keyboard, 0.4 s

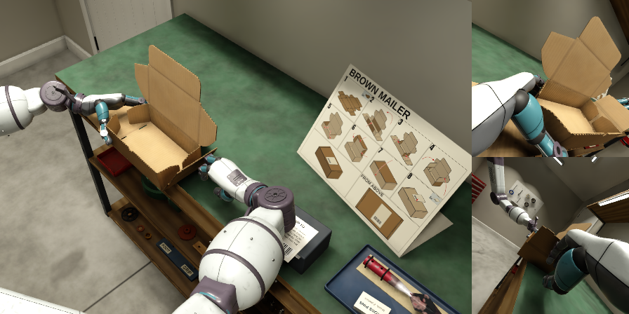R -67 958 800, -33 79 51, -54 -61 59, 30, tips 21 33 153, 30 83 154, 6 83 154. L -324 992 1047, 64 39 -67, -73 3 -68, 119, tips 22 21 145, 30 -148 141, 7 -145 146. Base. Camera 1866, -1 73 68, 100 1 0

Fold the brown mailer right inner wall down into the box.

R> a30 r36 w33 i2 j2 z20 thumb 0 -5 0 index 0 6 0 middle 0 6 0 L> middle 0 1 0
